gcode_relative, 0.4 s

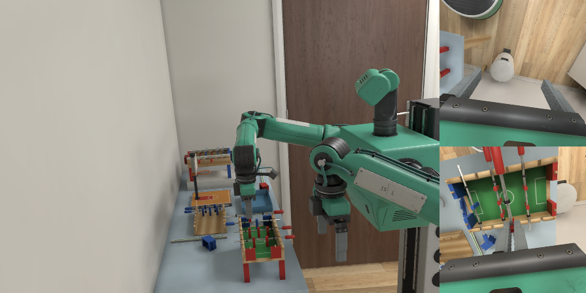R 535 30 959, 0 0 -100, 6 100 -1, 6. L 396 436 1071, 0 0 -100, 0 100 0, 110. Base. Camera 665 1196 1550, -4 -96 -28, -99 7 -9

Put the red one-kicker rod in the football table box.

T1 G91 G1 X-22.6 Y62.1 Z-19.5 A-0.1 B-0.5 C0.0 S0.3
T2 G91 G1 X-0.1 Y0.4 Z-0.1
